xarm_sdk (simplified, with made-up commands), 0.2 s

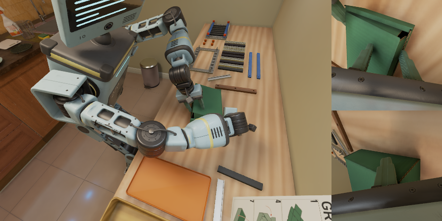R 661 -75 58, -1 68 -74, 1 -74 -68, 0. L 519 -62 106, 39 1 -92, -92 -2 -39, 54. Base. Camera 503 -587 677, -17 64 -75, 98 18 -7
right.set_servo_cartesian([660.8, -74.5, 57.7, -137.3, -0.1, 0.7])
right.set_gripper_position(0)
left.set_servo_cartesian([519.1, -61.8, 106.3, -157.3, 0.1, -88.6])
left.set_gripper_position(418)
base.move(0.0, 0.0, 0.0)

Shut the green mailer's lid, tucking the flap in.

right.set_servo_cartesian([660.9, -75.1, 57.7, -137.3, -0.1, 0.6])
right.set_gripper_position(2)
left.set_servo_cartesian([516.0, -62.8, 103.4, -166.9, -0.1, -88.6])
left.set_gripper_position(430)
base.move(0.1, 0.1, 0.0)
